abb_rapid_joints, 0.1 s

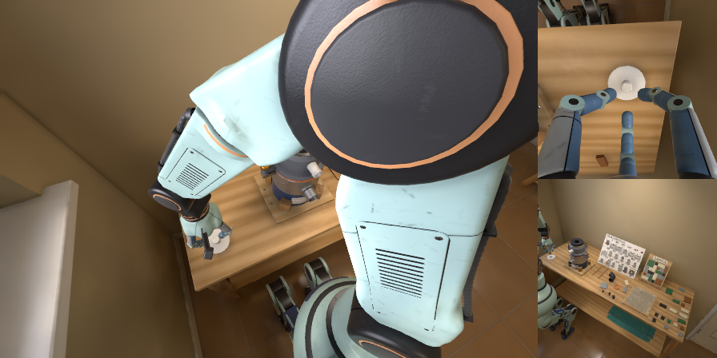R joints -39 12 123 -11 37 -9, 281 244 78, 0 1 -100, 55 83 0, 35, tips 0 -26 147, 22 13 147, -22 13 146. Torso joints 180. Base. Camera 42 180 637, 50 -23 -83, -42 -91 0
MoveAbsJ [-39.0,11.7,123.0,-10.5,37.3,-9.5], vmax, fine, tool0;
g_MoveTo 35.3;
Set_thumb [0.0,-26.1,146.9];
Set_index [21.9,12.7,146.7];
Set_middle [-22.1,12.9,146.4];
Set_torso [180.0];
Set_base [0.0,0.0,0.0];

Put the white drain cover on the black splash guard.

MoveAbsJ [-38.8,14.2,124.7,-12.2,32.7,-7.9], vmax, fine, tool0;
g_MoveTo 35.8;
Set_thumb [0.0,-26.8,146.8];
Set_index [22.4,13.2,146.4];
Set_middle [-22.2,13.1,146.2];
Set_base [0.1,-0.1,0.0];
